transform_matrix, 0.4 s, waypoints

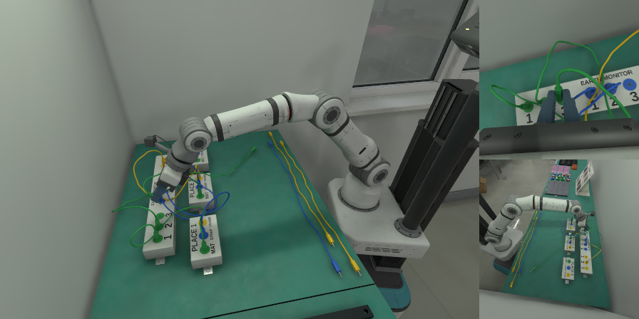R 766 323 921, 56 17 -81, 15 -98 -10, 12. Base. Camera 471 822 1424, 9 -81 -59, -99 -10 -1
matrix: 0.816 0.155 0.557 0.766 0.068 -0.982 0.174 0.323 0.574 -0.104 -0.812 0.921; gripper: 0.012
base: 0.000 0.000 0.000

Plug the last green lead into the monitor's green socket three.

matrix: 0.718 0.276 0.639 0.761 0.205 -0.961 0.185 0.325 0.665 -0.002 -0.747 0.893; gripper: 0.000
base: 0.000 0.000 -0.001
